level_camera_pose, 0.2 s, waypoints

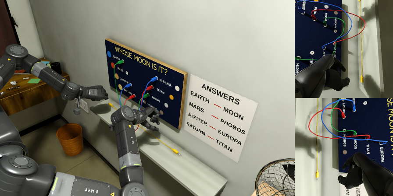R 46 689 783, 70 72 0, 13 -12 98, 11, tips 15 29 124, 16 66 125, 6 43 74, -10 40 66, -22 40 59. L -252 733 1059, 6 71 70, -99 13 -4, 11, tips 15 -28 124, 15 -66 125, 6 -43 74, -10 -40 66, -22 -40 59. Base. Camera 1695, 0 57 82, 100 0 0
R512672446570572500513488598011t500500500i500500500m500500500r500500500l500500500 L437683515506571570401513496011t500500500i500500500m500500500r500500500l500500500 B500500500

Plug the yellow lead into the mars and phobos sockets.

R516682444569571488529488595011i500500499 L436690521494570571403513479011t501500500m500500499r500501499l500500499
